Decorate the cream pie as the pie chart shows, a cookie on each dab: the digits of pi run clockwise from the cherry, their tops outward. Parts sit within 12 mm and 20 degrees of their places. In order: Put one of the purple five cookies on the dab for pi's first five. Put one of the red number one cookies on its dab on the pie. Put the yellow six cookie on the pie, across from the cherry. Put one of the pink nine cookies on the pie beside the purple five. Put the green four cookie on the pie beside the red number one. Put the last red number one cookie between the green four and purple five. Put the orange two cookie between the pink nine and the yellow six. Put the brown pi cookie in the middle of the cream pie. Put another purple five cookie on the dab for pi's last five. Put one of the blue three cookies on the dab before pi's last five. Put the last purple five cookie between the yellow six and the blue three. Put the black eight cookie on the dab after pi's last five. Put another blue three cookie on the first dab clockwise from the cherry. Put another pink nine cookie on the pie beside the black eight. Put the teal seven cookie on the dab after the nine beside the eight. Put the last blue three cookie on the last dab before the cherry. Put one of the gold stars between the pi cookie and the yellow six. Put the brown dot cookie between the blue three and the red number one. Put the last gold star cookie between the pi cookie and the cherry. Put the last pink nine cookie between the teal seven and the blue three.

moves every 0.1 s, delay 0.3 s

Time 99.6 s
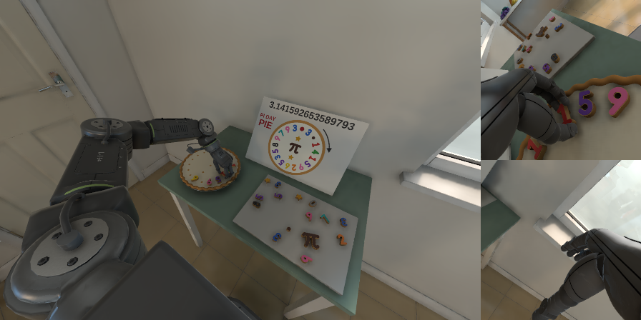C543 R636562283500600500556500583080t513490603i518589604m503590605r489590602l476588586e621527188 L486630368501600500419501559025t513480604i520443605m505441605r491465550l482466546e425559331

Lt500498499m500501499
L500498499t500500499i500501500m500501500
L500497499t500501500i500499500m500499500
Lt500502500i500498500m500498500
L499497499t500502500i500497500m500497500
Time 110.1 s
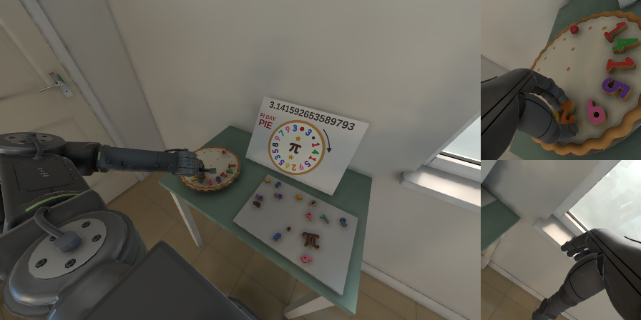C543 R636562283500600500556500583080t513490603i518589604m503590605r489590602l476588586e621527188 L464629362500600500511500401027t514481605i520440605m506442605r492465551l482466546e402555310

L500500499t499495499
hold
hold
hold
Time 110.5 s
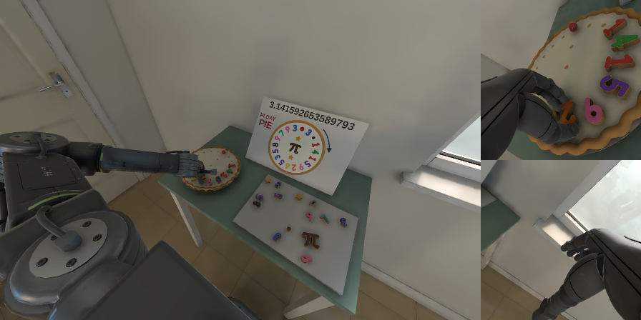C543 R636562283500600500556500583080t513490603i518589604m503590605r489590602l476588586e621527188 L464630362500600500512500401027t514481605i520440605m506442605r492465551l482466546e402555311

hold
L500500498
hold
hold
L500499499
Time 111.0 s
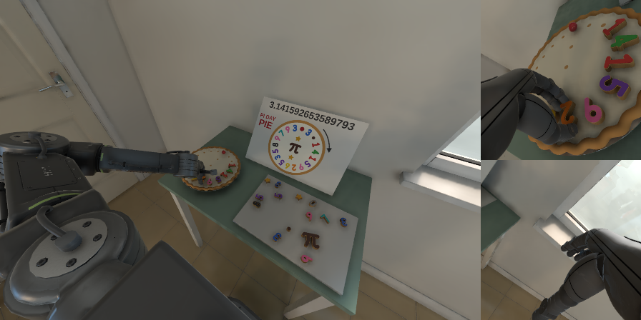C543 R636562283500600500556500583080t513490603i518589604m503590605r489590602l476588586e621527188 L464630362500600500512500401027t513480604i520440605m506442605r492465551l482466546e402555311

hold
hold
Lt500498500i500502500m500501500
L500498499t501500500i500501500m500501500
